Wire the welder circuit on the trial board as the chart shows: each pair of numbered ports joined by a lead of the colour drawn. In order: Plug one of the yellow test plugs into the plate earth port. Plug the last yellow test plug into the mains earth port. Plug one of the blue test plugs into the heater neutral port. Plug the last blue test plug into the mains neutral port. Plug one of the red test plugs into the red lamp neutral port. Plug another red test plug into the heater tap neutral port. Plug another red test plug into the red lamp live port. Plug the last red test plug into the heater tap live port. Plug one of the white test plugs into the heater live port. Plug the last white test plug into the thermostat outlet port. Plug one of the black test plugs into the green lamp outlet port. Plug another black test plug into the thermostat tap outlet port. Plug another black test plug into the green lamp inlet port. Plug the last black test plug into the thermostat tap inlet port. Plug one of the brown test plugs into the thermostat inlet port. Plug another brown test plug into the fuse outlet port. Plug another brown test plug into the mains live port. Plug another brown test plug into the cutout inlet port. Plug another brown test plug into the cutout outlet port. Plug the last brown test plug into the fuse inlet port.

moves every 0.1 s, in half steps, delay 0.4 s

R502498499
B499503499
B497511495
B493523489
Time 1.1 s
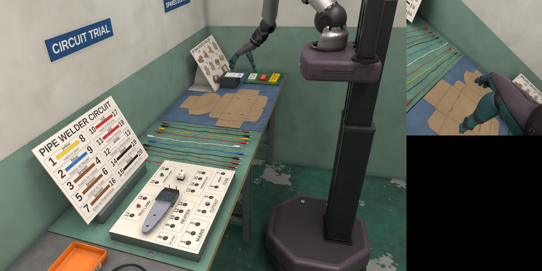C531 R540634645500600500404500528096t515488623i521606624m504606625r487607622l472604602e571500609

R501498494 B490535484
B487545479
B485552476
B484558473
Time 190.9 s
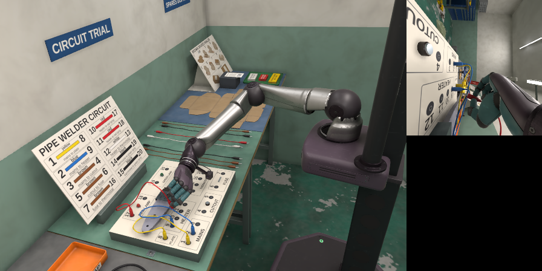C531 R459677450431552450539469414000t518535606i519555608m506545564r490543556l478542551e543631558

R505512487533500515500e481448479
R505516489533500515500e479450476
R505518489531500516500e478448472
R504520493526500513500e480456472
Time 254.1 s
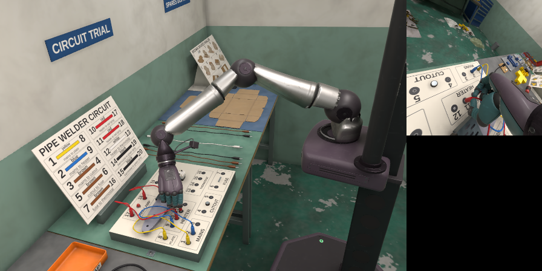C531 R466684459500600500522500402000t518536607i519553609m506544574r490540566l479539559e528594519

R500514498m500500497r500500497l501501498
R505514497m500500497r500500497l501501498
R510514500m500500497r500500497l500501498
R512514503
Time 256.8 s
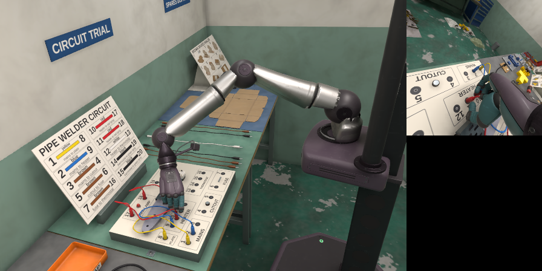C531 R466686459500600500522500402012t518528607i517566608m506543575r490541564l478539557e528595520

R502438499
R502452499m500500498
R502470500
hold
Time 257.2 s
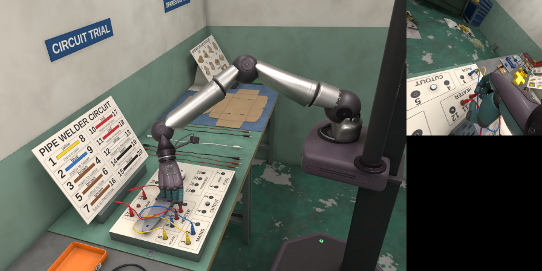C531 R466677459500600500522500402011t517528606i517566608m506544577r490540566l479539559e530589520

hold
hold
hold
R514498520500504500500t500501500i500499500
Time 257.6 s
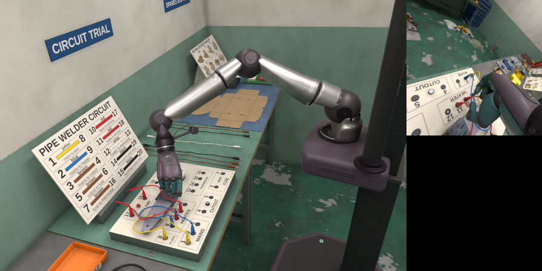C531 R466669458500600500522500402011t517529606i517565608m506544575r490540566l479539560e531586519

R522496543499506498500e518476527
R538494578499512496500e533464551
R549494603499514496500
R555496619499516496500
R559496626500518494500
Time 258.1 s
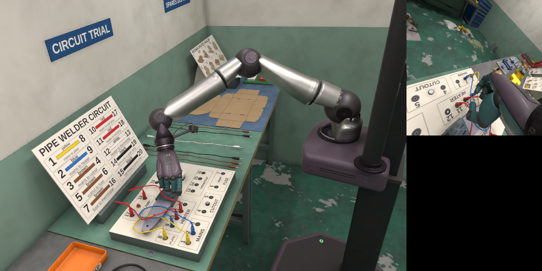C531 R467669460500600500521500402011t517529606i517565608m506544575r490540566l479539560e533584521

R559496626500518494500
R559494626500518494500
R559494626500518494500
R559494626500518494500
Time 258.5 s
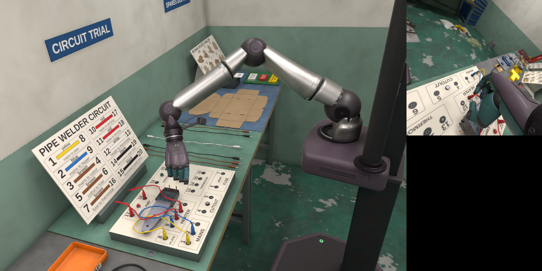C531 R474668476502600499513499401010t517529606i517565608m506544575r490540566l479539560e541577533

R559496626500518494500
R559496626500518494500
R559494626500518494500
R559494626500518492500
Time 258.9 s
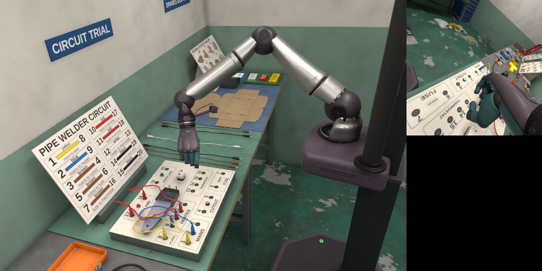C531 R484668497506600498503498400010t517529606i517565608m506544575r490540566l479539560e552572545

R557496626502518492500
R559496626502518492500
R560496624500518494500
R559496626500518494500
